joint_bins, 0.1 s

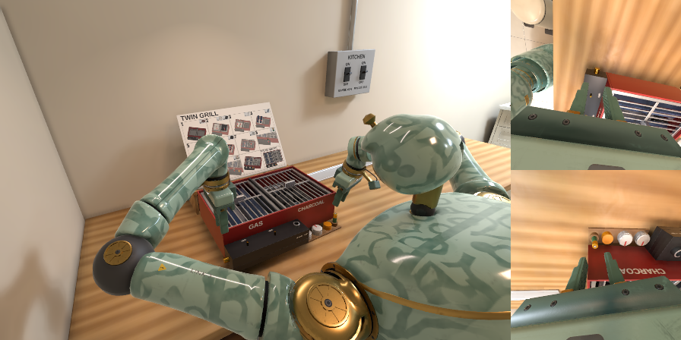R joints 123 47 -93 125 125 -102 93, 476 -158 116, 24 8 -97, -30 95 0, 32. L joints 124 56 -84 110 158 -134 16, 473 268 177, 0 -1 -100, 100 -2 0, 28. Torso joints 194. Base. Camera -81 432 606, 81 -40 -43, -46 -89 -4

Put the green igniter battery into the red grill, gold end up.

127 128 128 128 126 129 128 73 128 128 128 128 128 128 128 64 128 128 128 128
